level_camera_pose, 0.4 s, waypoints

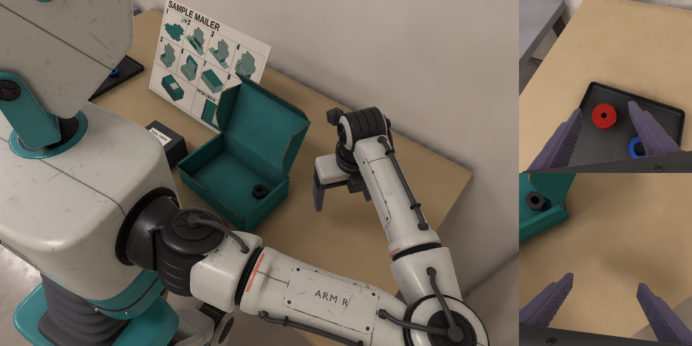R 182 649 441, 8 98 16, 98 -11 17, 100. L -564 707 1140, 13 82 55, 97 0 -22, 72. Base. Camera 790, 0 78 62, 100 0 0
R545662360508598516598489517100 L359677535513582555597500478072 B500500500

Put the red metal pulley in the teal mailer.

L358679537513582556597500478072
